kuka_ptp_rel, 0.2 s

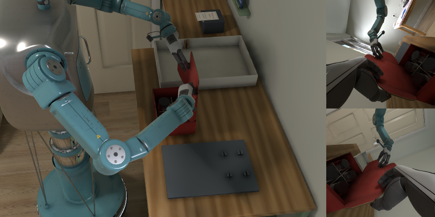R joints 48 44 -56 95 98 -35 -72, 523 -103 990, 46 33 -82, 3 92 39, 46, tips 13 16 124, 21 77 125, 4 77 125. L joints 45 42 -51 95 -85 38 109, 523 104 990, 45 -33 -83, -3 92 -38, 47, tips 13 -16 125, 21 -77 125, 5 -77 125. Torso joints 385. Base. Camera 276 -1109 2049, 9 68 -73, 99 -12 1

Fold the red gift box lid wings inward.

R: PTP_REL {A1 -1.03, A2 1.85, A3 -3.36, A4 5.56, A5 -17.06, A6 9.26, A7 23.51}
R: GRIP(44.8)
R: SET_thumb({thumb_x 1.1, thumb_y 0.8, thumb_z -0.2})
L: PTP_REL {A1 -2.69, A2 1.36, A3 -1.48, A4 5.95, A5 -16.45, A6 -8.49, A7 21.73}
L: GRIP(37.0)
L: SET_thumb({thumb_x -0.3, thumb_y -4.1, thumb_z -0.4})
L: SET_index({index_x 0.0, index_y 3.4, index_z 0.0})
L: SET_middle({middle_x -0.6, middle_y 1.7, middle_z -0.1})
